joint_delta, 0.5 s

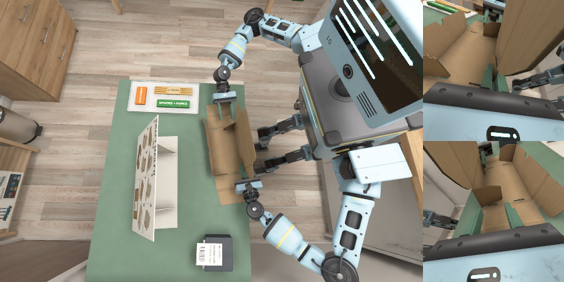R joints 82 58 -80 111 -47 37 -78, 426 -103 884, -1 92 -39, 100 2 1, 48. L joints 98 68 -106 115 -17 35 -107, 396 152 884, 1 -95 -32, -100 -1 1, 7. Torso joints 414. Base. Camera 607 261 1770, -9 -27 -96, -99 15 5

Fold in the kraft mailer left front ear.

R686416417312383667638500 L497498499497501501499493 T502 B500500500
